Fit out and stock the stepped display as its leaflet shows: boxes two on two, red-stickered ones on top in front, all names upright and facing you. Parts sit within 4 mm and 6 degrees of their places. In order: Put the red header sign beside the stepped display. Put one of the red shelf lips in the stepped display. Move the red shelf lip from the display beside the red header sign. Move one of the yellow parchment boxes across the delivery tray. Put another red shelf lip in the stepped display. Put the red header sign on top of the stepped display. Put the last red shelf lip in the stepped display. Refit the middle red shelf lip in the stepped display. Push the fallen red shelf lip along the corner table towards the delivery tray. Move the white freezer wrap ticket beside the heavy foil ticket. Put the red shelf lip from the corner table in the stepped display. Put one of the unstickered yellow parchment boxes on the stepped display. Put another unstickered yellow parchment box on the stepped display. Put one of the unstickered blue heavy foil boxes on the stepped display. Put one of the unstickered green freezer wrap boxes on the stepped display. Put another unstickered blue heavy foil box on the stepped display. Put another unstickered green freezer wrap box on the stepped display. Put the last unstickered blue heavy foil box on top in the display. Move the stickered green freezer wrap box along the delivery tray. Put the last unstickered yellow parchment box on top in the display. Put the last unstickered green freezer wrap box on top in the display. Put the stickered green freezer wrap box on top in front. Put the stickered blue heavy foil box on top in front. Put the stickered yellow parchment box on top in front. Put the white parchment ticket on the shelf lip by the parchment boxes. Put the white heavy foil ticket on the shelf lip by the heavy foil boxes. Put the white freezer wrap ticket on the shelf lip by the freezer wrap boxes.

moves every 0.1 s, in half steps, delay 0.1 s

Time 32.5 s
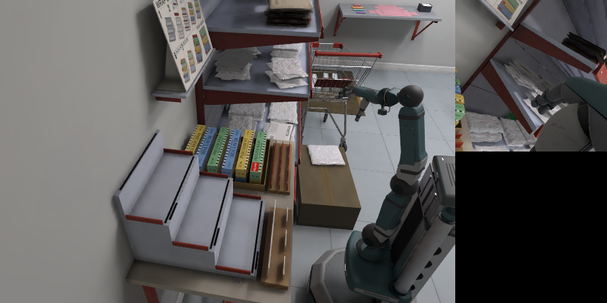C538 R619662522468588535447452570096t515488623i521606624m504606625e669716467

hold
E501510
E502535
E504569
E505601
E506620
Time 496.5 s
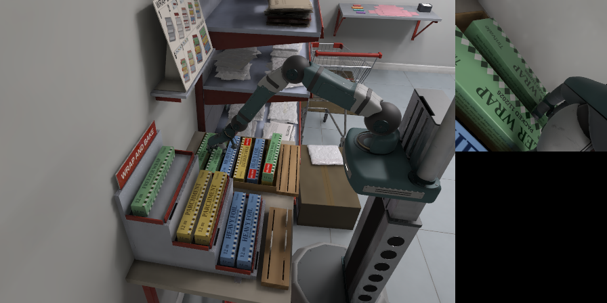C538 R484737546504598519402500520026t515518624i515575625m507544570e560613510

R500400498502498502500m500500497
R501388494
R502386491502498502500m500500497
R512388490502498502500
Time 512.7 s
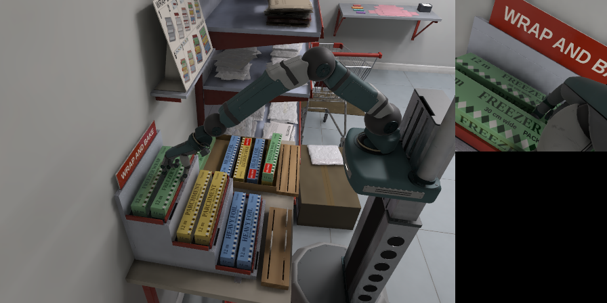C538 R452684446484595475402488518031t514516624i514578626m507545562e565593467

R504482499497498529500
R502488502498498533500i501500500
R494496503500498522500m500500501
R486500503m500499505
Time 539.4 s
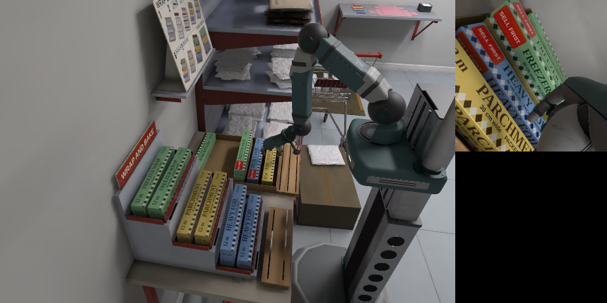C538 R548733533506595532402500519032t515514624i515580625m506544574e569594517

R500532500
R498520500
R494508501
R496502501
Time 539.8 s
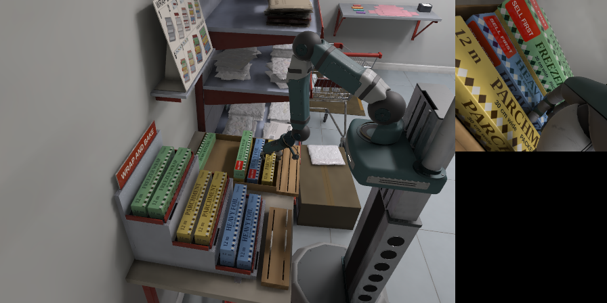C538 R548737533506595532402500519032t515514624i515579625m506544574e567598519

R506500499
R510504498
R506514499
R502518500
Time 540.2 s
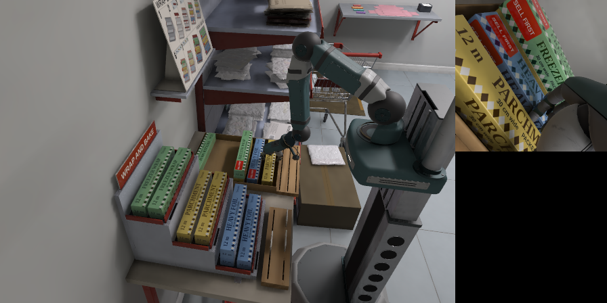C538 R548738533506595532402500519031t515516624i515580625m506544574e567600519

Rt500498500
R500506500t501495500
hold
Rt501494501
Rt501503501
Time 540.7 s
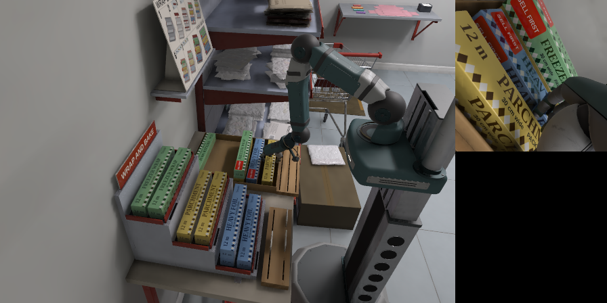C538 R548740533506595532402500519029t515517625i515579625m506544574e566601520

hold
R502502500t500505500
Rt500505500
Rt500502499i500498500
Rt500506498i500492499m500500498
Rt501511498i501487499m500500497
Rt501513497i501486498m500500497
R500486500m500500497
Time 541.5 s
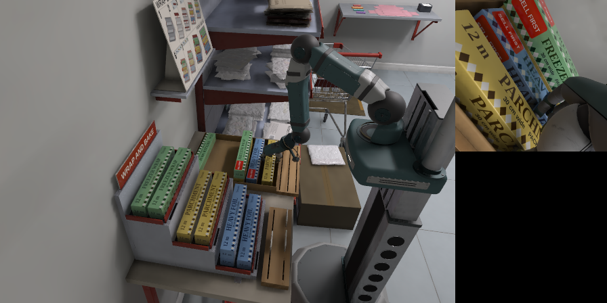C538 R548740533506595532402500519025t515521624i515578625m506544572e566601520

R500464500t501513497m500500497
R499434496498500498500m500500497
R498406490497498496500m500500497
R495390487495498495500
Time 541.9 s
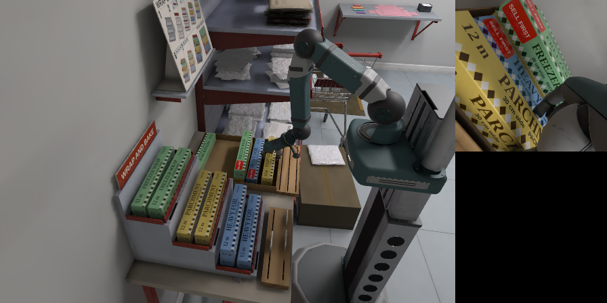C538 R548731532507595531402501519024t515522624i515578625m506544568e572588515

R492386481493498493500m500500497
R483386477490498492500
R474388472488496492500t500513498m500500497
R463394468489498494500
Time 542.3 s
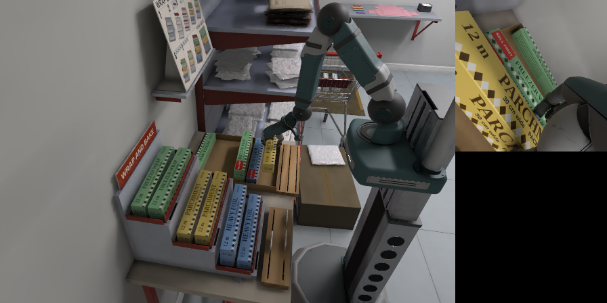C538 R546707528510596526402506517024t515522624i515578625m506544565e588566501

R450400463487498496500
R435412457488500500500m500501499
R424424451486500503500
R415436447487502505500
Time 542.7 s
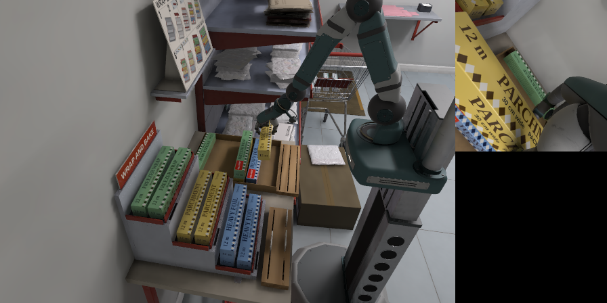C538 R536688520511598518402509515024t515522624i515578625m506544563e599557490

R412444441487502505500
R412452435487502507500
R414458431485502509500
R415464425485502509500
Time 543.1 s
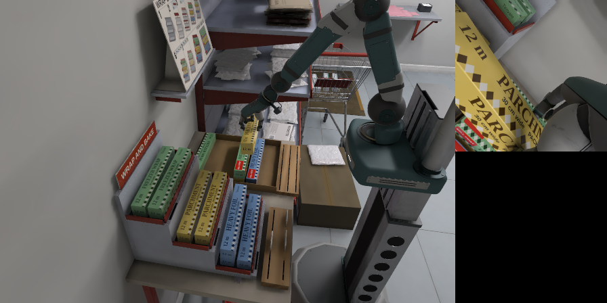C538 R518677508508599509401507515025t515522624i515578625m506545563e598557485

R416468422485502507500
R419472417485502507500
R423474413485502509500
R426476410485502509500
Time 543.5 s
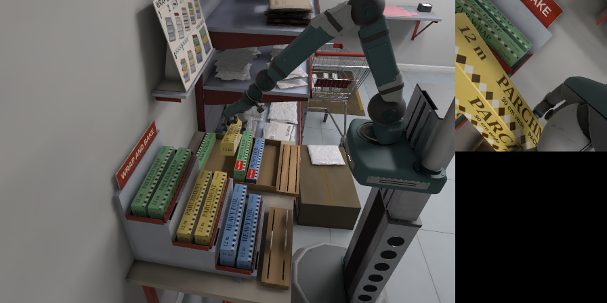C538 R501671492504600498401504517025t515522624i515578625m506545563e593559481

R430476407485502507500
R433480405485502507500
R437484402485500507500
R443490401485500505500
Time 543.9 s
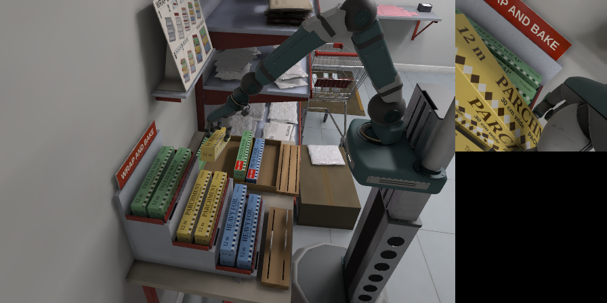C538 R486666473499599488402501518025t515522624i515578625m506545563e586563476

R449496400485500505500
R459510412487500505500
R474524438491500504500
R485526466
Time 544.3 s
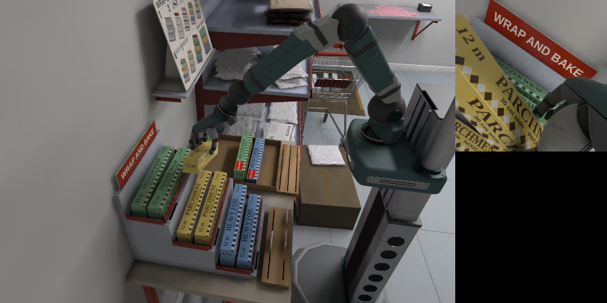C538 R476667454497598479402500518025t515522624i515578625m506545563e579568470

R495514487
hold
hold
hold
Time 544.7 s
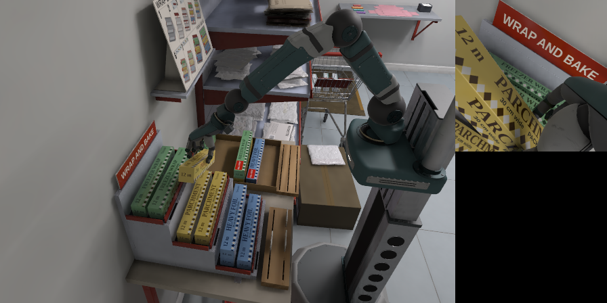C538 R475670451496597478402500518025t515522624i515578625m506545563e578569470

R499518496498500500500
R497538493
R499550492
R499550492
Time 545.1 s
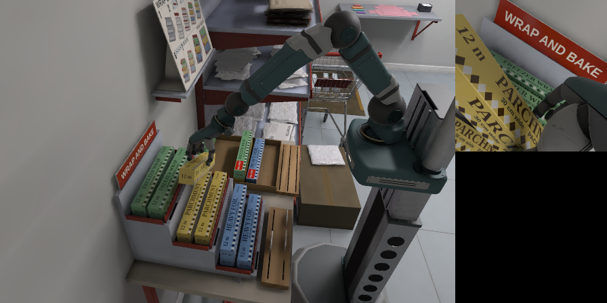C538 R475675450496597477402500518025t515522624i515578625m506545563e575571469

R499552484498500498500
R495552472496500499500
R494558469494502499500t502513497
R495562472494502501500
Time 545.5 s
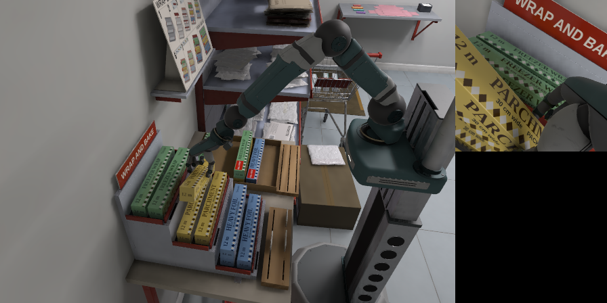C538 R474686446497597475402501518025t514522624i515578625m506545563e569578466

R498558478
R499548486496500501500
R500528492
hold
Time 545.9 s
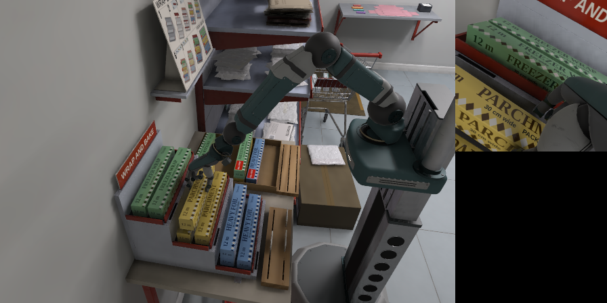C538 R473697442496596473402501519025t515522624i515578625m506545563e564584464

hold
hold
R502500500t501510499i501490499
R504500499t500503500i500497500
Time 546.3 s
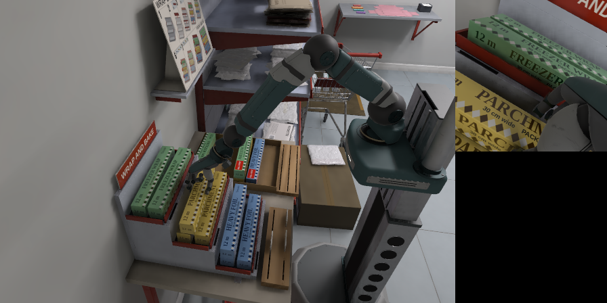C538 R473698442496596473402501519025t515522624i515578625m506545563e564584464

Rt500499500i500501500
R504498499t500497500i500503500
R504492501500500508500t500497500i500503500
R507488503498498521500
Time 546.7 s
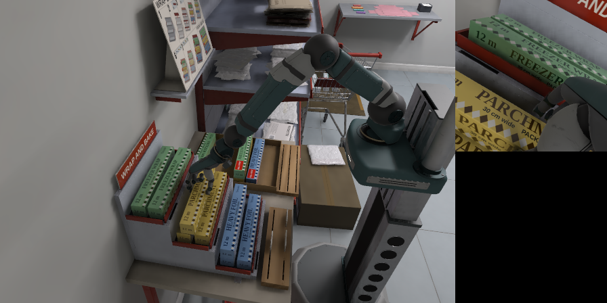C538 R474698442495596473402501519029t515519625i515581625m506545563e564583464

R509488506496498533500
R509488506496498542500t500496500i500499500m500499502
R511490506498496545500
R513492506499496547500i500498500m500499504
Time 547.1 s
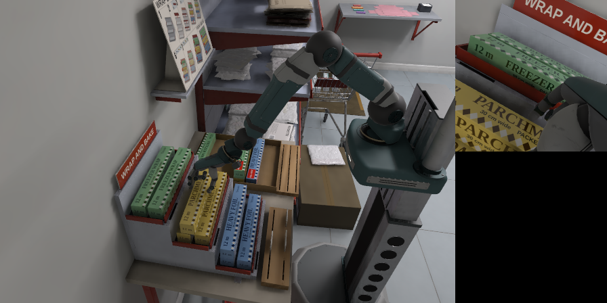C538 R475695443473592470404477517032t514516625i515582625m506544564e565581465

R514494508500496545500m500500506
R509496506500498541500m500500506
R495498505501500524500t501500500m500500506
R482500503
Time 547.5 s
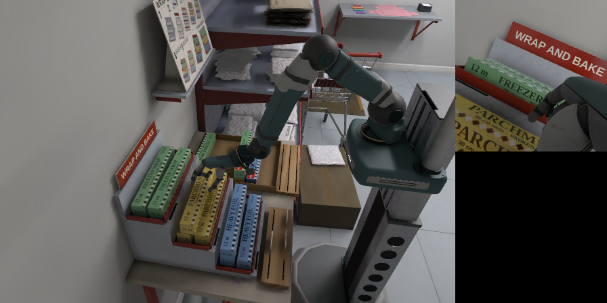C538 R476693444448580470415450515033t514514625i515580625m506544570e562586465

R482500501500500502500m500500503
hold
R499500496
R502500489498498500500
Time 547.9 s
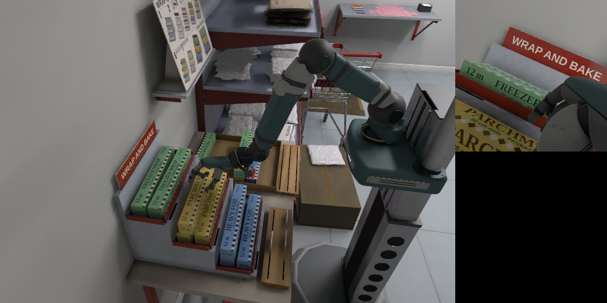C538 R473693444446579470416449515033t515514625i515580625m506543574e561587465

R498500478496498501500
R494502471494496501500
R490502479496498501500
R486500492
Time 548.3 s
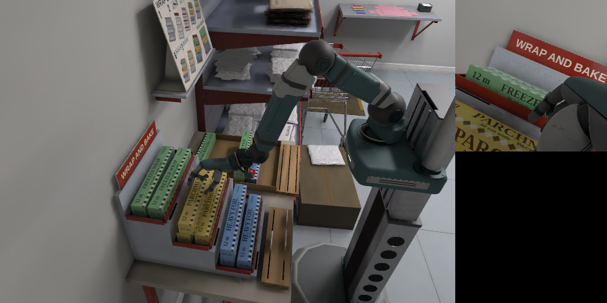C538 R473693440447578467416449515033t515514625i515580625m506543574e561588463

R488498500
R492500501
hold
hold
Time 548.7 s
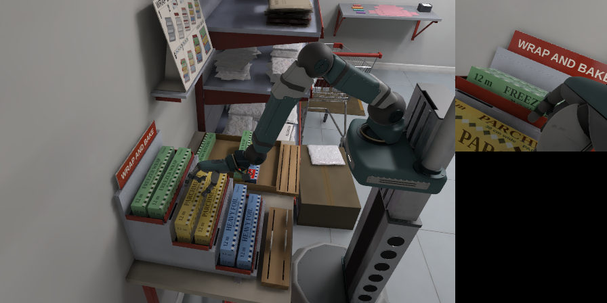C538 R470693440447578467416449515033t515514625i515580625m506543574e560589463

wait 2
Rt499500500
hold
R498498502
Rt499501499
hold
R500500500
R500496500t500499500i500501500
R506478501t500499500
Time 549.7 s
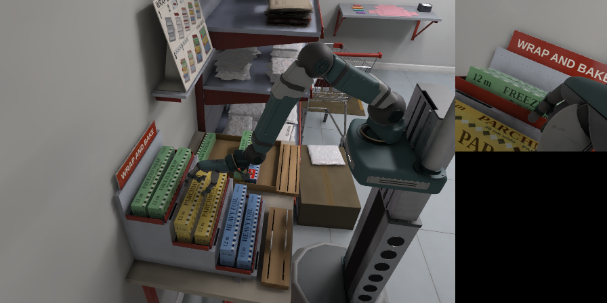C538 R470693440447578467416449515033t515514624i515580625m506543574e561588463

R512456508502500500500
R511440535506504497500
R500436565511508496500
R486446588517510493500
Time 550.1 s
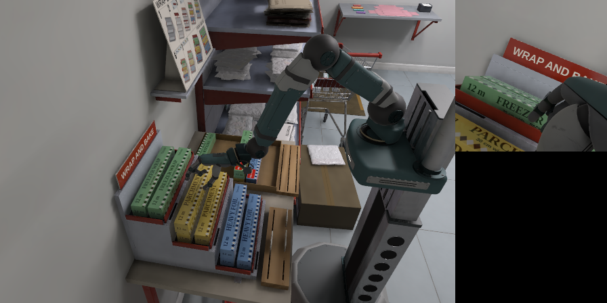C538 R472683444447579470415449516034t515513624i515581625m506543574e567579467

R478462602521510492500
R478474608521512490500
R478484610520512488500
R479494614520510486500
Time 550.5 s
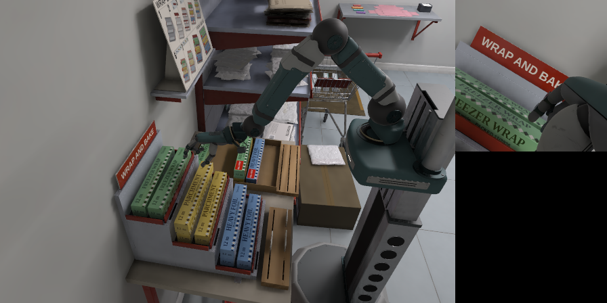C538 R468676465450585485414452515035t515513624i515581625m506543574e571574475

R481502614518510486500
R485512615517510485500
R487522614517508483500
R490532612515508481500
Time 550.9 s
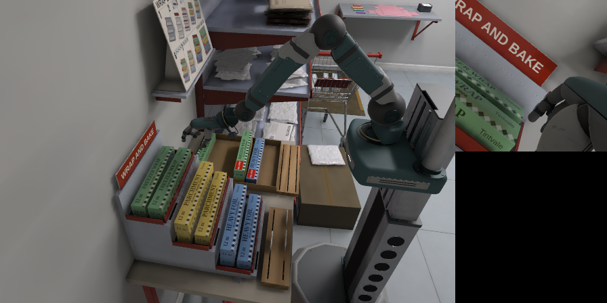C538 R464678489459591500410460515035t515513624i515581625m506543574e570576483

R492540609513508481500
R496546607512506479500
R497552604512506479500
R499556602510504480500
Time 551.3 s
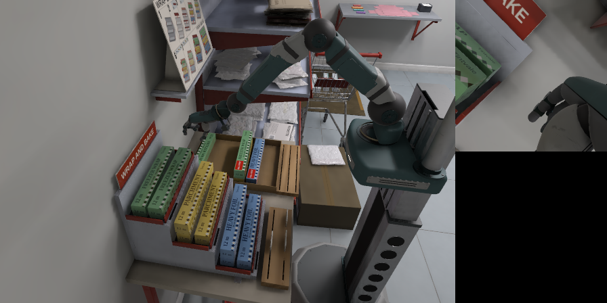C538 R463687510473596510406472516035t515513624i515581625m506543574e565583492

R500562600508504480500
R504564597506504480500
R506568595505504481500
R507572592505502481500
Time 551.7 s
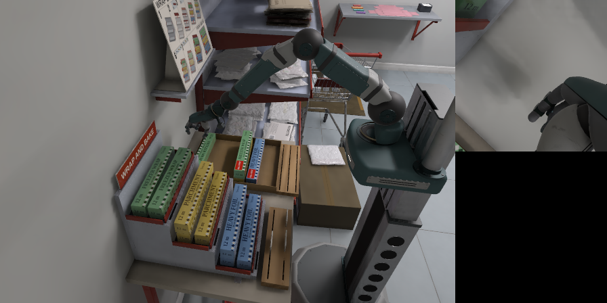C538 R464700531488598516403485518035t515513624i515581625m506543574e560594501

R510576586505502481500
R510580575503502485500
R510582561502502487500
R508572541500500492500
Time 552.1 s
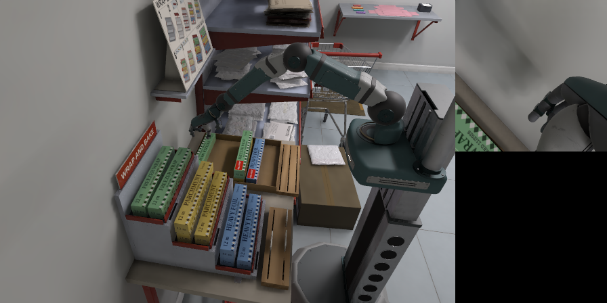C538 R466716547501598518402497519035t515513624i515581625m506543574e556610509

R504556522501500496500
R501530508
hold
hold
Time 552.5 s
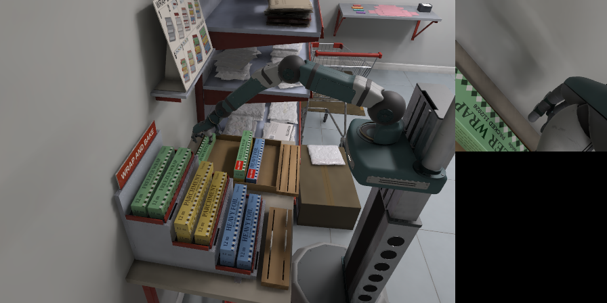C538 R467726551504598518402500519035t515513624i515581625m506543574e555617511

hold
R502516500498502500500
R504532499498504500500
R504542499498504500500
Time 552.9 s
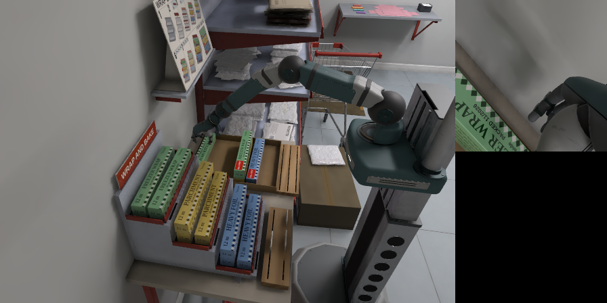C538 R467728551504598517402500520035t515513624i515581625m506543574e555619511

R502542500
R500536500
R502528500
R512512498
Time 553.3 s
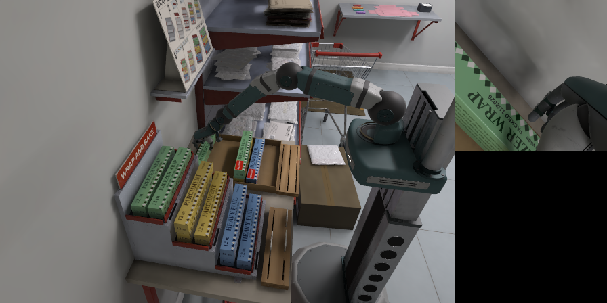C538 R468736551504599517402500522035t515513624i515581625m506543574e554625512

R523506494
R517510495
R506518499i501499500
R498516500i501498500
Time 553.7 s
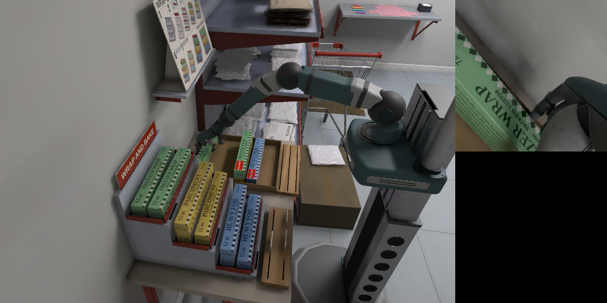C538 R471738550504598517402500522035t515513624i515582625m506543574e554624512

hold
hold
hold
hold
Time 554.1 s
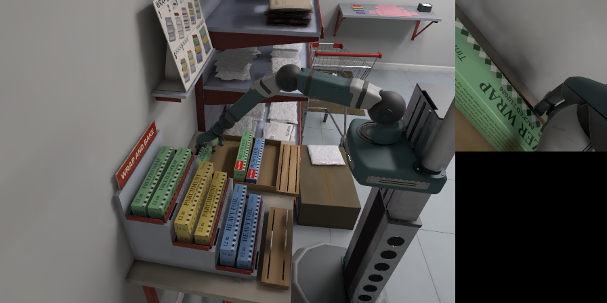C538 R470740550504598517402500522034t515513624i515581625m506543574e554625512

Rt501505501i499500500
hold
Rt500505500
Rt500504500
Rt500504500i501500500
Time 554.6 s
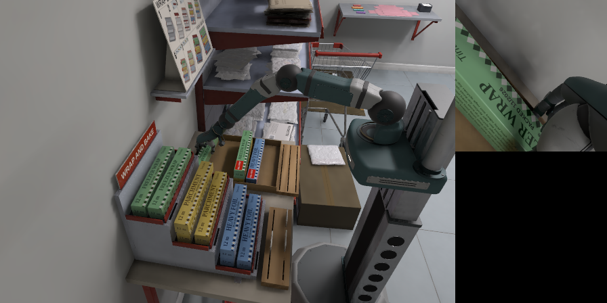C538 R470740550504598517402500522029t515518624i515581625m506543574e554625512

hold
Rt500504500
Rt499500500
Rt500503499i500495500m500500499
Rt500508498i500490499m500500497
R500496500t501513497i501486498
R502478500m500500497
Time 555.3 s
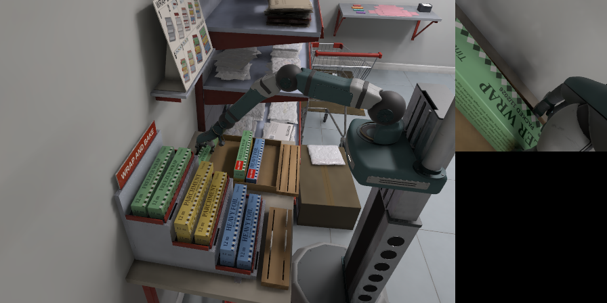C538 R470740550504598517402500522025t515522624i515579625m506543572e554625512

R504454501t501513498i501487499m500500497
R516428501502498500500m500500497
R530412498504498497500m500500497
R552410496505496495500i501487498m500500497
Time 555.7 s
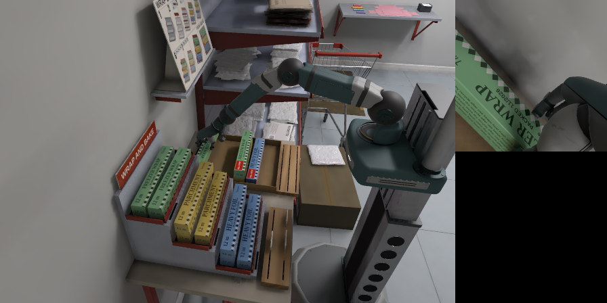C538 R473729550504598518402500521024t515522624i515579626m506544569e557612511

R568418495507494493500
R582430491507492493500m500500497
R589440487506492491500
R597448484506492491500
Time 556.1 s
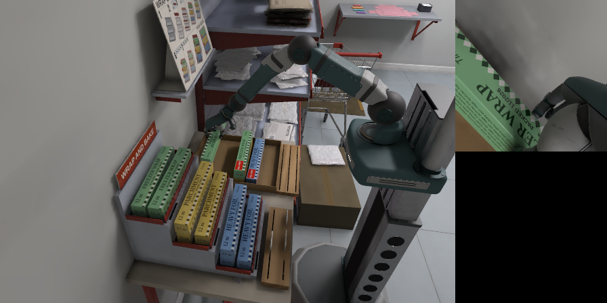C538 R487713549506597523401503516024t515522624i515578625m506544565e565592509

R598456480504494491500t500513497m500501498
R601466475505496493500
R603476473503496493500
R604488468504498497500
